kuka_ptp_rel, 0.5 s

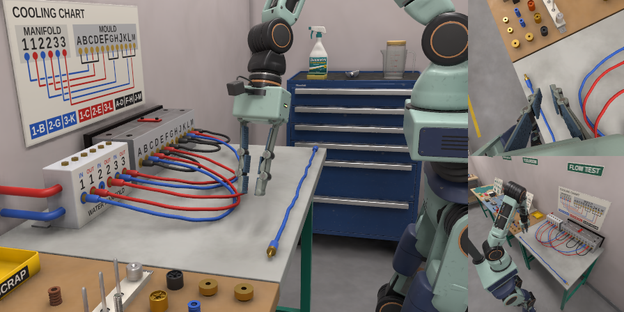R joints 6 35 42 124 -23 17 -31, 390 290 108, 6 33 -94, 98 -18 0, 24. Torso joints 432. Base. Camera 185 1081 398, 28 -92 -28, -96 -28 -3

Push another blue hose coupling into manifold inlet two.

PTP_REL {A1 -10.57, A2 3.68, A3 -1.70, A4 -1.38, A5 -3.94, A6 -0.83, A7 -0.18}
